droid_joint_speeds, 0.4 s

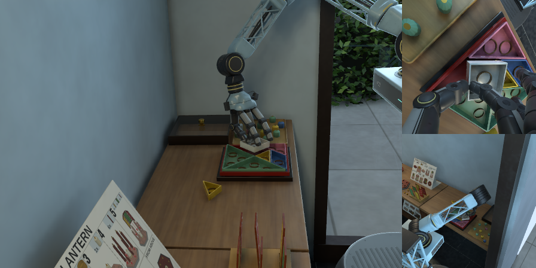R joints 49 60 51 107 -46 51 -103, 643 -82 879, -16 19 -97, -60 77 24, 0, tips 0 -12 175, 30 94 176, 0 8 178, -30 95 176. Torso joints 570. Base. Camera 762 1537 1551, 3 -93 -37, -100 0 -6

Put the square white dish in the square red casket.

[-0.01, 0.01, -0.01, 0.00, -0.01, -0.01, 0.00, 1.00, 0.000, 0.000, 0.000, 0.000, 0.000, 0.000, 0.000, 0.000, 0.000, 0.000, 0.000, 0.000, 0.000, 0.000, 0.000, 0.000]
